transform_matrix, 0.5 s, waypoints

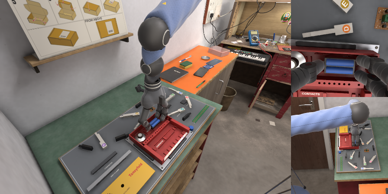R 741 -137 56, -2 -1 -100, -43 -90 1, 57, tips 0 -40 177, 15 40 178, -15 39 178. Camera 629 293 524, 25 -75 -60, -96 -29 -4
matrix: 0.901 -0.434 -0.015 0.741 -0.434 -0.901 -0.009 -0.137 -0.010 0.015 -1.000 0.056; gripper: 0.057; thumb: 0.000 -0.040 0.177; index: 0.015 0.040 0.178; middle: -0.015 0.039 0.178

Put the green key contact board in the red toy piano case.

matrix: 0.900 -0.431 -0.060 0.741 -0.435 -0.895 -0.101 -0.136 -0.010 0.117 -0.993 0.060; gripper: 0.059; thumb: 0.000 -0.041 0.177; index: 0.015 0.041 0.178; middle: -0.015 0.040 0.178
